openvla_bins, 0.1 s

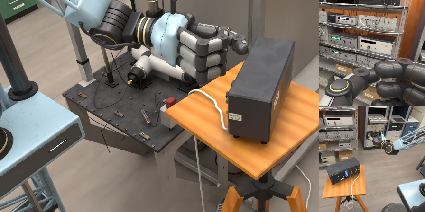R 154 -113 797, 92 22 -33, -39 60 -70, 0, tips 0 3 173, 30 12 137, 0 16 138, -30 12 137. Camera 854, -12 -76 -64

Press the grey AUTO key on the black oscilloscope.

127 128 130 128 128 128 0 128 128 128 128 128 128 128 127 126 128 128 128
